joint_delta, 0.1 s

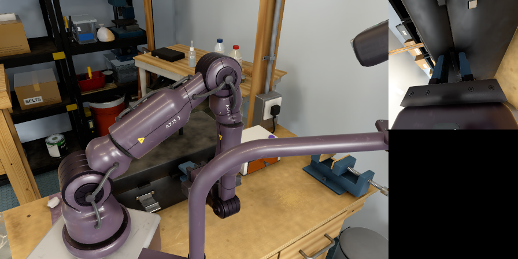R joints 49 55 -9 128 80 87 -94, 268 -108 137, 69 70 -18, -12 -12 -98, 26. Camera -333 -285 661, 82 21 -53, 25 -97 0

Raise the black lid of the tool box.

R495501507502511494498500
